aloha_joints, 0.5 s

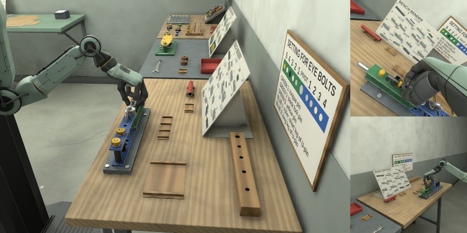R joints -25 -12 135 -12 -86 18, 442 139 113, 2 1 -100, 100 7 2, 21, tips 20 35 149, 31 75 150, 8 75 150, -14 51 68. Torso joints 740. Base. Camera 726 -834 626, -11 86 -50, 99 12 -1
[-0.430, -0.208, 2.348, -0.212, -1.509, 0.307, 0.19, 0.020, 0.035, 0.149, 0.031, 0.075, 0.150, 0.008, 0.075, 0.150, -0.014, 0.051, 0.068, 0.740, 0.000, 0.000, 0.000]

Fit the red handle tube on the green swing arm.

[-0.429, -0.208, 2.347, -0.212, -1.509, 0.307, 0.28, 0.019, 0.030, 0.149, 0.031, 0.081, 0.150, 0.008, 0.082, 0.150, -0.014, 0.048, 0.079, 0.740, 0.000, 0.000, 0.000]
